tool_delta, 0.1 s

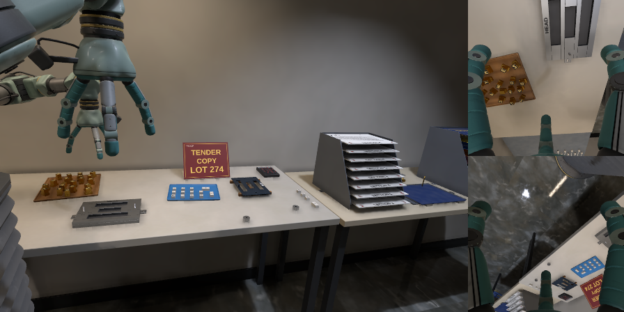R -203 108 443, 0 100 0, -43 0 90, 142, tips 0 -82 147, 71 41 147, -71 41 147. L -495 291 940, 0 100 -1, 64 -1 -76, 142, tips 0 82 147, 71 -41 147, -71 -41 147. Base. Camera 519, 2 29 96, 100 -6 0

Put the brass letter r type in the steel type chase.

R500500500500500500500 L501419526501500490500
